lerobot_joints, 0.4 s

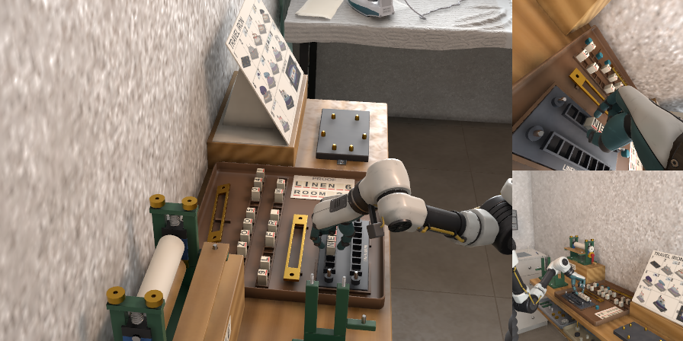R joints 16 4 104 -26 -93 19, 462 -342 908, -15 -22 -96, 85 -53 -1, 14, tips 15 26 124, 16 66 125, 7 45 64, -10 42 57, -22 41 52. Torso joints 374. Base. Camera 1086 721 1874, -33 -77 -54, -92 40 -1
{"j1.pos": 16.1, "j2.pos": 3.7, "j3.pos": 104.3, "j4.pos": -26.4, "j5.pos": -92.6, "j6.pos": 19.0, "grip.pos": 15, "thumb_x.pos": 15.0, "thumb_y.pos": 26.1, "thumb_z.pos": 123.9, "index_x.pos": 15.7, "index_y.pos": 65.6, "index_z.pos": 125.3, "middle_x.pos": 6.7, "middle_y.pos": 44.6, "middle_z.pos": 63.8, "ring_x.pos": -10.5, "ring_y.pos": 42.4, "ring_z.pos": 56.9, "little_x.pos": -21.8, "little_y.pos": 41.0, "little_z.pos": 51.6, "t1.pos": 374.0, "forward.pos": 0.0, "left.pos": 0.0, "turn_left.pos": 0.0}

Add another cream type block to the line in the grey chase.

{"j1.pos": 17.3, "j2.pos": 13.1, "j3.pos": 105.6, "j4.pos": -16.8, "j5.pos": -95.4, "j6.pos": 20.6, "grip.pos": 17, "thumb_x.pos": 15.1, "thumb_y.pos": 25.3, "thumb_z.pos": 123.9, "index_x.pos": 15.0, "index_y.pos": 68.7, "index_z.pos": 125.3, "middle_x.pos": 5.7, "middle_y.pos": 45.1, "middle_z.pos": 71.3, "ring_x.pos": -10.4, "ring_y.pos": 42.1, "ring_z.pos": 63.9, "little_x.pos": -21.6, "little_y.pos": 39.6, "little_z.pos": 57.1, "t1.pos": 374.1, "forward.pos": 0.0, "left.pos": 0.1, "turn_left.pos": 0.0}
